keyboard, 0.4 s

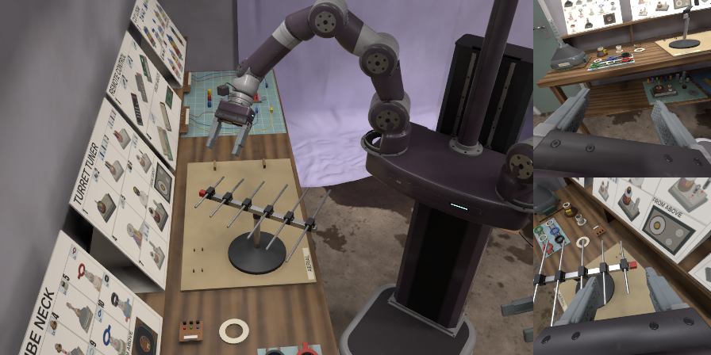R -112 796 1198, -32 68 -66, -90 0 43, 70. L 567 961 751, -97 22 -11, -3 35 93, 94. Base. Camera 1075, 0 60 80, 100 -1 0

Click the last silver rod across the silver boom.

esc
